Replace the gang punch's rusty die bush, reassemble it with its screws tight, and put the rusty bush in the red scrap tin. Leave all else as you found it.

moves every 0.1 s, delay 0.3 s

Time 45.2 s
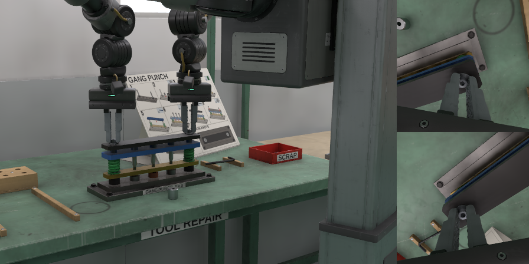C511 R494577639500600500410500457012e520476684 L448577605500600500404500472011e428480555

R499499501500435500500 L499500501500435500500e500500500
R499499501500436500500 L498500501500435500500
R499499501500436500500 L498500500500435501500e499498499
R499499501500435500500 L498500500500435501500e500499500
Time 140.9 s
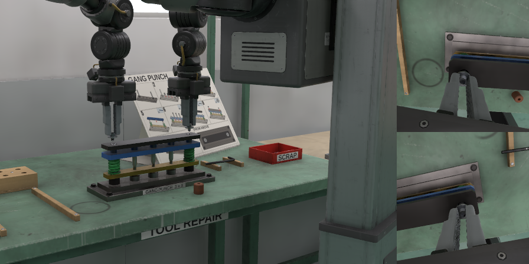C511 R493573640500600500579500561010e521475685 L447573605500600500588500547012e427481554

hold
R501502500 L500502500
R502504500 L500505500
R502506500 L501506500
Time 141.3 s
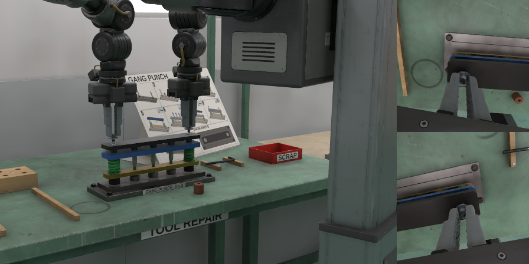C511 R493574640500600500579500561010e521476685 L448573605500600500588500547012e427481553

R500506500 L501506500
R500504500 L500504500
R501502500500504500500 L500502500500504500500
R501501500500524500500 L500502500500525500500e501495502
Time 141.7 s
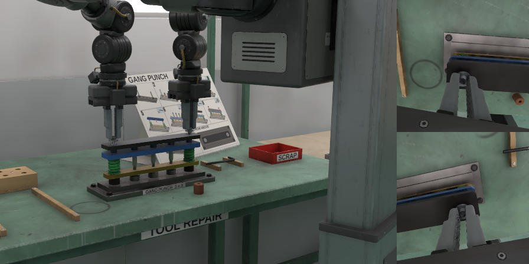C511 R494575639500600500579500561010e521477685 L448575605500600500588500547012e427482554

R501502500500547500500 L500502500500548500500
R501502500500562500500 L500502500500561500500
R501502500500565500500 L500502500500565500500e503487503
R501502500500565500500e501506501 L500502500500565500500
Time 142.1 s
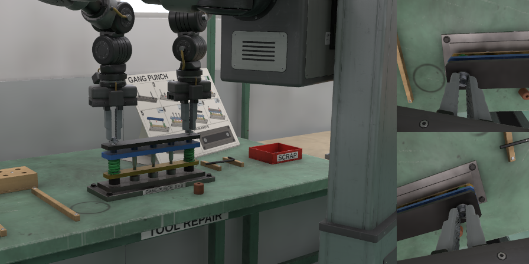C511 R494576640500600500594500535010e521478686 L448576605500600500598500518012e427480554

R500502499500566500500 L500502500500566500500
R500502500500565500500 L500502500500565500500
R500502500500566500500e498498498 L500502500500566500500e505487505
R500502500500566500500 L500502500500566500500
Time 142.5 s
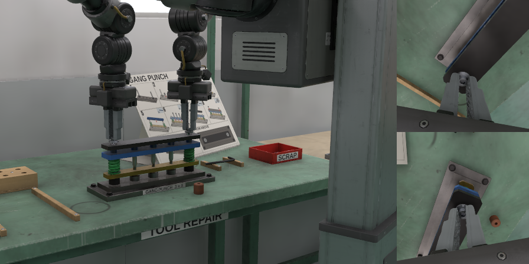C511 R494576640500600500586500449010e522481686 L448576605500600500577500436012e428475556

R500502500500566500500e499498499 L500502501500566500500
R500502500500565500500 L500502501500566500500
R500502500500565500500 L500502501500565500500
R500502500500566500500e499499499 L500502500500566500500e504496505
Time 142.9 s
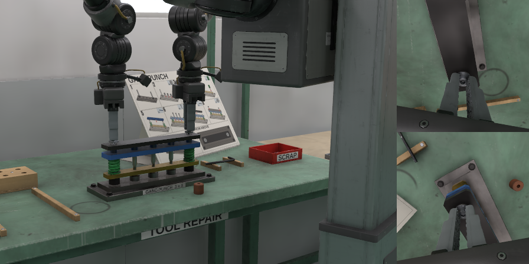C511 R494576639500600500514500401010e522481686 L448576605500600500498500400012e430470558

R500502500500565500500e498494498 L500502500500565500500e502499503
R500502501500566500500 L500502500500566500500e500503501
R500502501500566500500 L500502500500566500500
R500502501500566500500 L500502500500566500500e499501499
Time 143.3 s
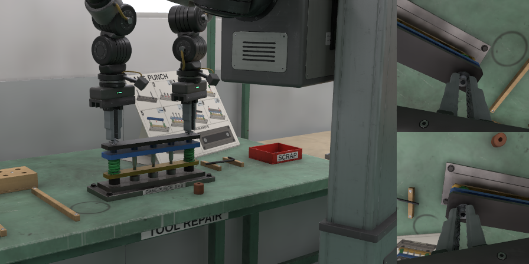C511 R494576639500600500433500426010e522480686 L448576605500600500422500438012e432467559

R500502501500566500500e500500500 L500502501500566500500e500502501
R500502501500565500500e499494498 L500502501500565500500e498504499
R501502501500565500500 L500502500500565500500
R501502501500565500500 L500502500500565500500e499502499
